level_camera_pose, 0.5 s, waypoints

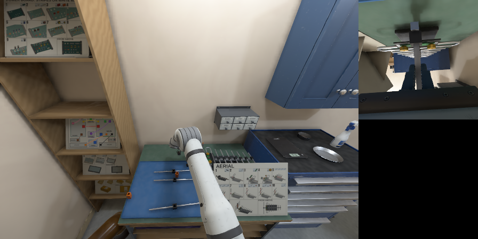R 165 691 668, 90 43 1, -1 1 100, 11. Base. Camera 1619, 0 51 86, 100 0 0
R541673417590543501499501600011 B500500500

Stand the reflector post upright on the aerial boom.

R541676417590543501499501600000
